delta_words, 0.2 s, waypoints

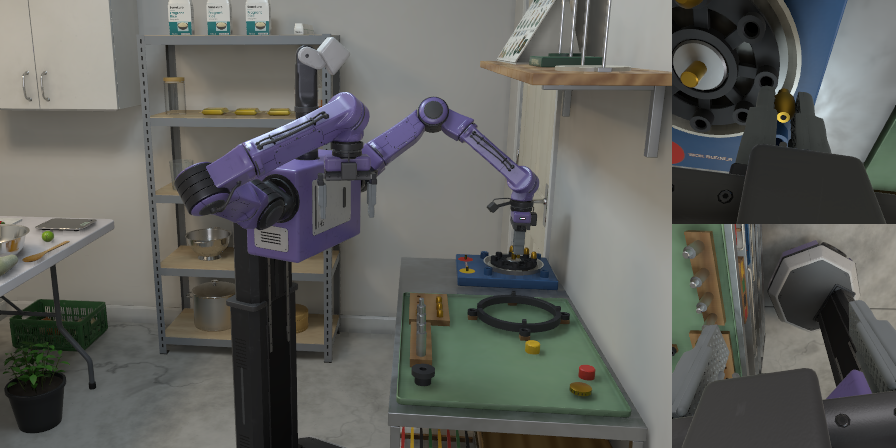R 23 346 1432, 0 100 0, -100 0 -9, 94. L 550 594 1969, 0 100 -1, -15 -1 -99, 15. Base. Camera 705, 0 25 97, 100 0 0

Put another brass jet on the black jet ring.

R right 0 tipaway 0 L right 34 down 5 away 21 ccw 2 close 15 B500500500
